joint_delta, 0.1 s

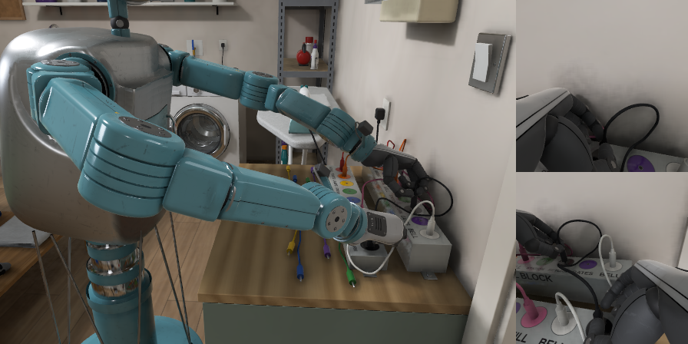R joints 94 53 -109 90 -93 10 -123, 619 -197 49, 7 70 -71, 100 -9 1, 8, tips 17 31 107, 18 63 108, 6 43 74. L joints 88 -5 -91 49 31 -45 123, 724 -100 90, 35 -62 -70, -88 -48 -1, 1, tips 18 -35 107, 19 -57 109, 7 -44 69. Torso joints 245. Base. Camera 445 -842 436, -7 93 -37, 100 7 0

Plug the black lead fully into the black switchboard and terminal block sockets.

R500500500499502500498499t500500500i500500500m500500500 L498497500492501504498499t503475482i505523483m500500497
